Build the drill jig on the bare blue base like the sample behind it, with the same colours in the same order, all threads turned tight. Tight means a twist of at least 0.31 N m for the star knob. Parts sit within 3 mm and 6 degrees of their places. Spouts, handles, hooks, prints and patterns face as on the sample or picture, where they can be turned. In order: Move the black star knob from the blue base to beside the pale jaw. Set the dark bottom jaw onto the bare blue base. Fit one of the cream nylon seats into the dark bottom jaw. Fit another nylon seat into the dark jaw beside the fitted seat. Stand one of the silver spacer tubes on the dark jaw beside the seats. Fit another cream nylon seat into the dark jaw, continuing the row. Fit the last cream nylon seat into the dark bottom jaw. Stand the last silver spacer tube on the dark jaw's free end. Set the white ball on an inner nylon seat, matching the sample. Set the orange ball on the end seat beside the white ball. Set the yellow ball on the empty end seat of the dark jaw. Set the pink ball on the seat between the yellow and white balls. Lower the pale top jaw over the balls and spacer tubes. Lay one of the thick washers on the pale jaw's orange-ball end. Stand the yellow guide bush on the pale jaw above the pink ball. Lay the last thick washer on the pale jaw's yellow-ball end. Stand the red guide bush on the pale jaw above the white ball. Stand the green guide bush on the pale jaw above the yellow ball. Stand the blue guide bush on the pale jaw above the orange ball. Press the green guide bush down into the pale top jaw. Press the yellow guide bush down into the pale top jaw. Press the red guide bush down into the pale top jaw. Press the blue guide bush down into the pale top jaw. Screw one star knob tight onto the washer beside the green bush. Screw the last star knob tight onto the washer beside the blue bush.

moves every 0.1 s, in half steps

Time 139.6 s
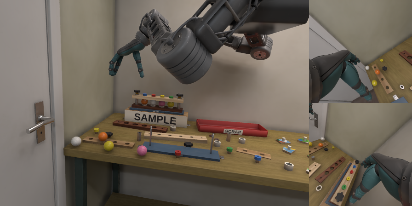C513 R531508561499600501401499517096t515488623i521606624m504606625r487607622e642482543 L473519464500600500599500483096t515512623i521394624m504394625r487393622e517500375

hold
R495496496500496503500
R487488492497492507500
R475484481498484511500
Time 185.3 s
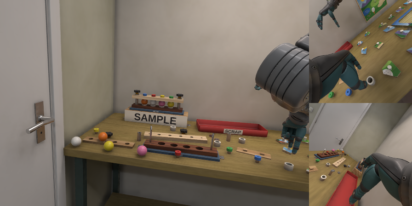C513 R654541533450587500413450501096t515488623i521606624m504606625r487607622e773520485 L635580441500600501466501406028t515483624i515424625m506456575r490460566e567506354

L498532501
L500518500
L500510500
hold
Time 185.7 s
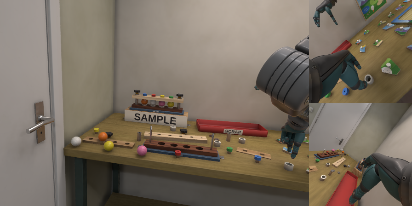C513 R654541533450587500413450501096t515488623i521606624m504606625r487607622e773520485 L635583441500600501466500406028t515483624i515424625m506456575r490460566e567507354

hold
hold
L500518500
L500536500
L502548499499500498500
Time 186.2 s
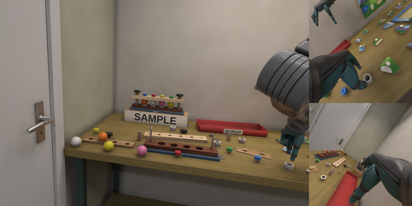C513 R654541533450587500413450501096t515488623i521606624m504606625r487607622e773520485 L635586441500600501466501406028t515483624i515424625m506456575r490460566e568509354

L502546499t500495500i500505500
L499540498
L500528500i500505500
L500516500t500496500i500505500
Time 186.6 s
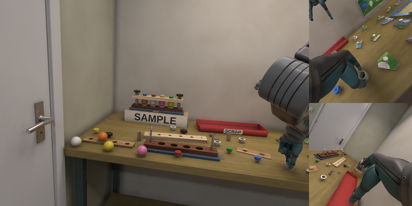C513 R654541533450587500413450501096t515488623i521606624m504606625r487607622e773520485 L635594440501600500466500406021t515478624i515428625m506457575r490460566e570512355

L500506500i500505500
Lt500497500i500505500
Lt500496500i500506500
Lt500496499i500505499m500500499
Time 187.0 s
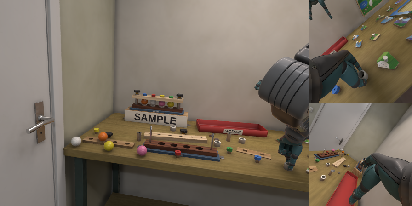C513 R654541533450587500413450501096t515488623i521606624m504606625r487607622e773520485 L635595440501600500466500406017t515476624i515432626m506457575r490460566e570512355

L500502500t501486497i502514496m500500497r500500497
Lt502477493i504522492
Lt502475492i504524491m500500497r500500497
Lt502477493i503521492m500500497r500500497
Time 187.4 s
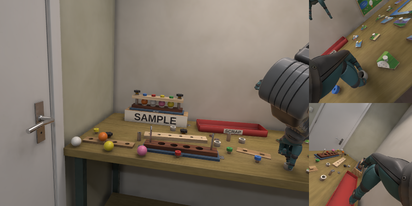C513 R654541533450587500413450501096t515488623i521606624m504606625r487607622e773520485 L635595440501600500466500406014t515475624i516435625m507456572r490460564e570512355

L500500500t501486497i501514496m500500497r500500497
Lt501489498i500511497m500500497r500500497
Lm500500497r500500497
Li501511497m500500497
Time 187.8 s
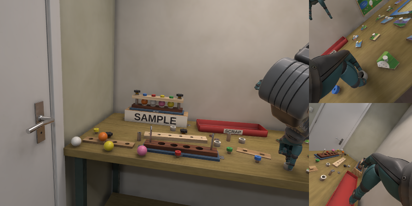C513 R654541533450587500413450501096t515488623i521606624m504606625r487607622e773520485 L635595440501600500466500406015t515475624i515435625m507456568r490459559e570512355

Lm500500497r500499497
hold
Lm500499497
Lr500499499
